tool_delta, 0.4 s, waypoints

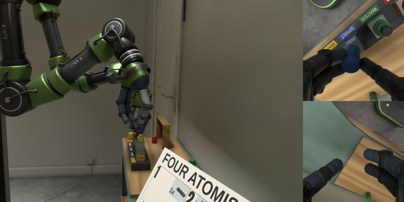R -42 176 750, 0 100 0, -69 0 73, 28, tips 0 -23 145, 12 22 146, -12 22 147. L -37 284 1058, -3 100 -4, 60 5 80, 16, tips 0 15 144, 12 -17 146, -12 -17 146. Base. Camera 1251, 0 16 99, 100 -3 0

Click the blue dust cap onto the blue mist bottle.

R500500500500500500499t500500500i500500500m500500500 L500500500500500500493t500498499i500502499m500502499 B500500500
